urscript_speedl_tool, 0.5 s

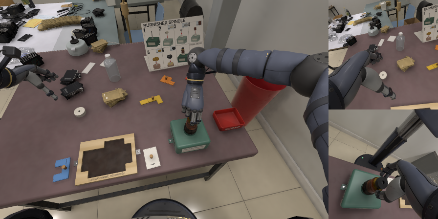R 120 511 349, 1 100 0, -10 0 -100, 43, tips 15 17 124, 24 75 125, 6 75 125, -10 40 62, -21 39 56. L -407 403 407, 39 91 17, 41 0 -91, 96, tips 15 12 123, 21 -106 124, 4 -106 125, -13 -107 122, -28 -104 102. Base. Head 2 53. Camera 711, 0 80 60, 100 0 0

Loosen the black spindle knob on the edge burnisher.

speedl(in_tool([-0.001, 0.000, 0.001, 0.01, 0.00, 2.04]), a=5) # right
rq_move(143) # right
set_thumb([0.000, 0.000, 0.000]) # right
set_index([0.000, 0.000, 0.000]) # right
set_middle([0.000, 0.000, 0.000]) # right
set_ring([0.000, -0.001, 0.007]) # right
set_little([0.001, -0.001, 0.005]) # right
speedl(in_tool([0.000, 0.000, 0.000, 0.00, 0.00, 0.00]), a=5) # left
rq_move(0) # left
set_thumb([0.000, 0.000, 0.000]) # left
set_index([0.000, 0.000, 0.000]) # left
set_middle([0.000, 0.000, 0.000]) # left
set_ring([0.000, 0.000, 0.000]) # left
set_little([0.000, 0.000, 0.000]) # left
set_base([0.000, 0.000, 0.000])
set_head([0.00, 0.00])
